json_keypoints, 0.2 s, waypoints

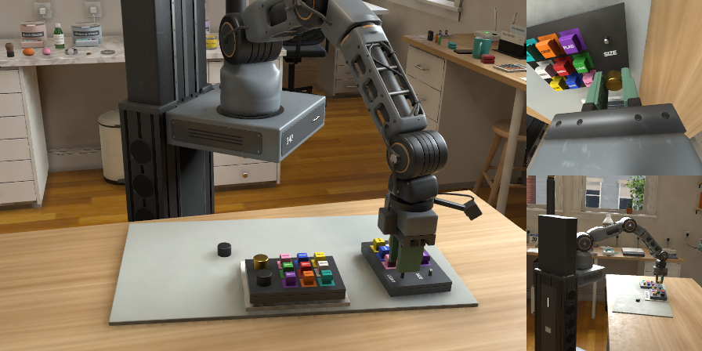R 509 -339 866, 0 0 -100, 56 -83 0, 24. Base. Camera 664 -1268 1392, -38 84 -38, 91 41 1
{"arm": {"points": [509.0, -339.4, 985.6, 496.2, -321.1, 865.7, 521.3, -357.8, 865.6]}, "base": [0.0, 0.0, 0.000]}

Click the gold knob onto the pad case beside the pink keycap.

{"arm": {"points": [508.7, -339.3, 979.7, 503.0, -331.1, 859.7, 514.4, -347.7, 859.7]}}
